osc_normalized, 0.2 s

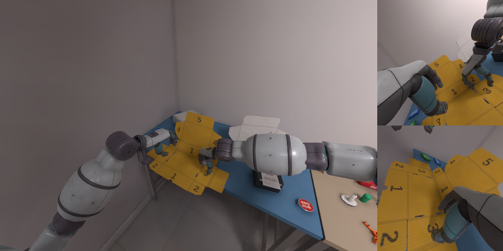R 663 60 931, 0 -2 -100, 81 59 -1, 61, tips 21 17 153, 30 99 155, 5 99 155. L 602 245 1087, 41 -17 -90, -84 32 -44, 45, tips 21 -24 153, 30 -88 155, 6 -90 155. Base. Head 15 33. Camera 144 23 1546, 81 22 -54, 26 -97 0

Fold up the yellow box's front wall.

[0.060, 0.079, 0.003, -0.017, 0.007, 0.226, -0.02, 0.000, 0.000, 0.000, 0.000, 0.000, 0.000, 0.000, 0.000, 0.000, -0.080, 0.062, -0.151, -0.010, -0.044, -0.002, 0.47, 0.000, -0.037, 0.000, 0.000, 0.025, 0.000, 0.000, 0.007, 0.000, 0.000, 0.000, 0.000, 0.000, 0.000]
